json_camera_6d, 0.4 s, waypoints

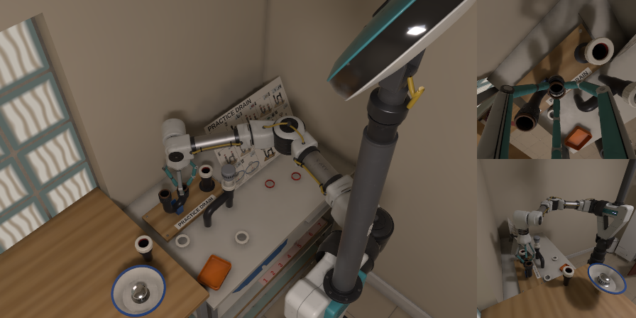R -208 102 1714, 0 63 77, 91 33 -27, 35, tips 0 -24 199, 21 12 199, -21 12 198. Base. Camera 1522, 0 -64 -77
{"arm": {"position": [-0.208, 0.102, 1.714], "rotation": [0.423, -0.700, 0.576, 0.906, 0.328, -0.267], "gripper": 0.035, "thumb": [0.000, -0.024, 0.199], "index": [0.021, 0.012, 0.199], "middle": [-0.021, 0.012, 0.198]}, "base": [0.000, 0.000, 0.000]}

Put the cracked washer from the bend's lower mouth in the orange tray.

{"arm": {"position": [-0.174, 0.146, 1.670], "rotation": [0.568, -0.635, 0.523, 0.823, 0.442, -0.358], "gripper": 0.019, "thumb": [0.000, -0.015, 0.197], "index": [0.010, 0.006, 0.196], "middle": [-0.010, 0.005, 0.195]}, "base": [0.000, 0.000, 0.000]}
